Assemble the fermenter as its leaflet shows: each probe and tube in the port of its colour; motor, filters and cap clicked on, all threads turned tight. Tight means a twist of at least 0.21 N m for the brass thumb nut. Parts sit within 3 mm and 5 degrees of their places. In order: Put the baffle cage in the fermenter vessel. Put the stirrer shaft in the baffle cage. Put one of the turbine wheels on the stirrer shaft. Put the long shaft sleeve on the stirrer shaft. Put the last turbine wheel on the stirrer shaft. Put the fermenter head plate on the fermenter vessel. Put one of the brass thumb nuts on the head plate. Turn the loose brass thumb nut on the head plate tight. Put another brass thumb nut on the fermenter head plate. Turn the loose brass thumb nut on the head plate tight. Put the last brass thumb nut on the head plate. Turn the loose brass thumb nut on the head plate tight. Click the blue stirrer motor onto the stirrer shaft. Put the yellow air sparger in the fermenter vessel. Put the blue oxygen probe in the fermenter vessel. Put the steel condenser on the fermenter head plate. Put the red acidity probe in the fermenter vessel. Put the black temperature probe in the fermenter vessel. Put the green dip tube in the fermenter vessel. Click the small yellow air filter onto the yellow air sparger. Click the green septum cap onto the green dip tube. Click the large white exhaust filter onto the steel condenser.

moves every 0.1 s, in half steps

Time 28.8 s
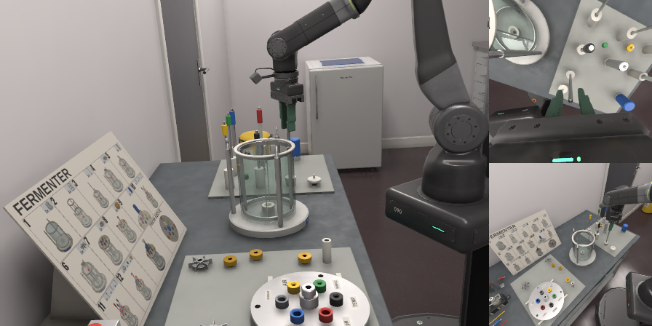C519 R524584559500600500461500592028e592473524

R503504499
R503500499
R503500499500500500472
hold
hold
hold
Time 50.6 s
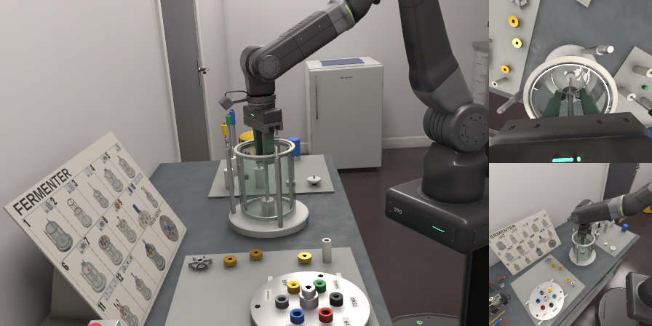C519 R505589508500600500455500590035e581477508

R502510501
hold
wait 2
R503498499500500500519
hold
hold
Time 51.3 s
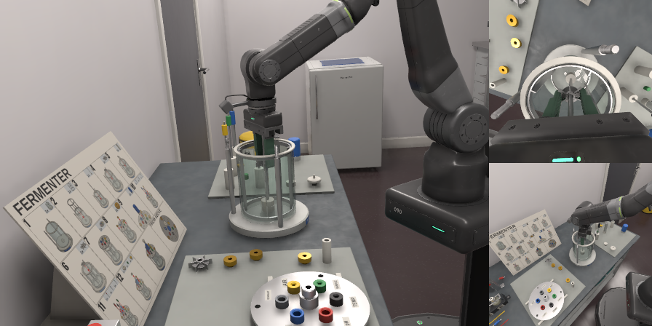C519 R505591508500600500455500590035e580477507

hold
hold
hold
hold
hold
R502482501
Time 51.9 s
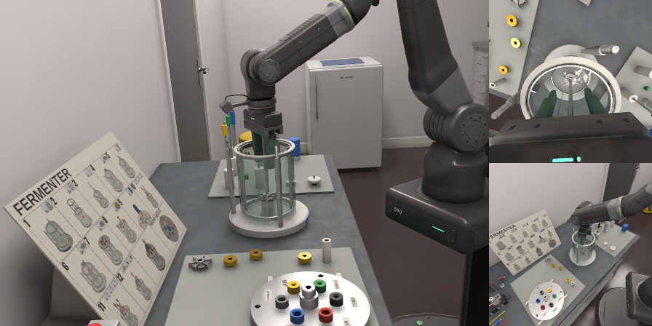C519 R505591508500600500455500590054e580477507

R502460501
R502430501
R503410499
R504406500
R505416498500500500483
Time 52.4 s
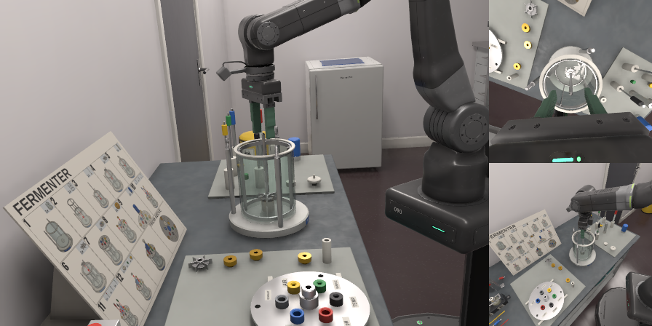C519 R505572508500600500455500590054e589474509

R511438489
R521462474
R540494453500502500500
R553522435500504500500
R559538426500504500500
